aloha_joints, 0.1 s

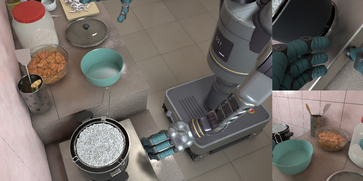R joints 49 44 3 118 98 70 -91, 702 -346 1084, 84 54 -7, 54 -84 4, 202, tips 0 -119 232, 37 164 207, 0 116 235, -37 164 207. L joints 31 65 -6 112 -39 -59 28, 747 326 792, 85 -20 -49, -50 -59 -63, 56, tips 0 96 232, 37 11 215, 0 11 215, -37 11 215. Torso joints 187. Camera 1001 792 1958, -24 -54 -80, -92 39 1
[0.539, 1.137, -0.109, 1.949, -0.674, -1.027, 0.489, 0.28, 0.000, 0.096, 0.232, 0.037, 0.011, 0.215, 0.000, 0.011, 0.215, -0.037, 0.011, 0.215, 0.852, 0.763, 0.058, 2.059, 1.707, 1.219, -1.589, 1.00, 0.000, -0.119, 0.232, 0.037, 0.164, 0.207, 0.000, 0.116, 0.235, -0.037, 0.164, 0.207, 0.187]

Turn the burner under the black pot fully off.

[0.535, 1.158, -0.106, 1.925, -0.659, -1.021, 0.483, 0.28, 0.000, 0.096, 0.232, 0.037, 0.011, 0.215, 0.000, 0.011, 0.215, -0.037, 0.011, 0.215, 0.853, 0.763, 0.058, 2.058, 1.706, 1.220, -1.589, 1.00, 0.000, -0.119, 0.232, 0.037, 0.164, 0.207, 0.000, 0.116, 0.235, -0.037, 0.164, 0.207, 0.187]
